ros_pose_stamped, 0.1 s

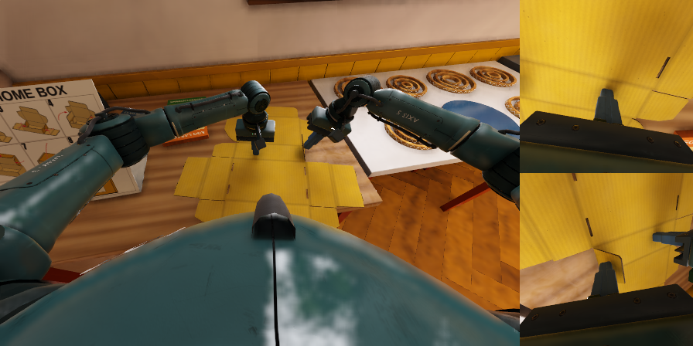R 527 -128 58, 8 38 -92, 0 93 38, 0. L 530 39 15, 7 0 -100, 1 100 0, 0. Base. Head 3 55. Camera 100 4 491, 58 3 -81, 5 -100 0
right_pose: {position: {x: 0.5269, y: -0.1278, z: 0.0575}, orientation: {x: 0.009, y: 0.980, z: 0.193, w: 0.037}}
right_gripper: {position: 0.0000}
left_pose: {position: {x: 0.5298, y: 0.0386, z: 0.0154}, orientation: {x: 0.003, y: 0.999, z: 0.001, w: 0.036}}
left_gripper: {position: 0.0000}
base: {forward: 0.0000, left: 0.0000, turn_left: 0.000}
head: {pan: 0.051, tilt: 0.953}

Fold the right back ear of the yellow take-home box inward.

right_pose: {position: {x: 0.5285, y: -0.0960, z: 0.0301}, orientation: {x: 0.009, y: 0.984, z: 0.171, w: 0.038}}
left_pose: {position: {x: 0.5281, y: 0.0455, z: 0.0139}, orientation: {x: 0.003, y: 0.999, z: 0.004, w: 0.032}}
left_gripper: {position: 0.0004}
base: {forward: -0.0001, left: -0.0002, turn_left: -0.001}
